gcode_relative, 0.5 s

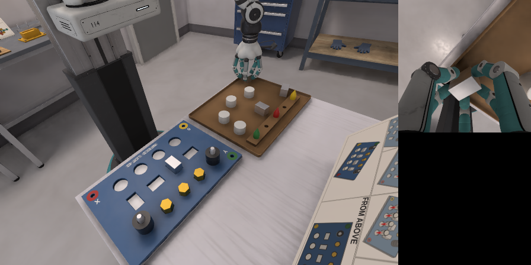R 453 398 33, 0 0 -100, -21 -98 0, 39, tips 0 -27 147, 29 -9 147, 16 23 147, -16 23 147, -29 -9 147. Camera 874 -326 513, -51 48 -71, 74 67 -8

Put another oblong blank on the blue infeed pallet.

G91 G1 X0.0 Y0.0 Z0.0 A0.0 B0.0 C0.0 S26.5
M100 (thumb) 0.0 9.5 -2.2
M100 (index) -4.6 1.3 -2.1
M100 (middle) -4.0 -6.1 -2.7
M100 (ring) 4.1 -6.0 -3.2
M100 (little) 4.8 1.8 -2.0
